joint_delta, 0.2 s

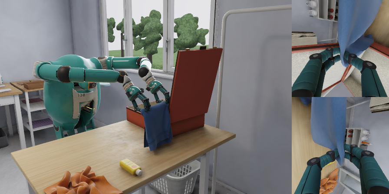R joints 97 28 -79 66 -125 61 -115, 699 -7 235, 70 5 -71, 71 5 70, 4, tips 0 -9 143, 12 13 146, -12 12 145. L joints 90 51 -77 84 -128 62 -112, 691 186 239, 71 6 -70, -70 -5 -71, 4, tips 0 16 145, 12 -7 145, -12 -4 146. Torso joints 484. Base. Camera 1547 -903 624, -66 71 -25, 73 68 -1

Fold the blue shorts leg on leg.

R500506500512497503506496t500521487i500480491m500482492 L500503500508497503505496t500474487i500517491m500519489 B500500500
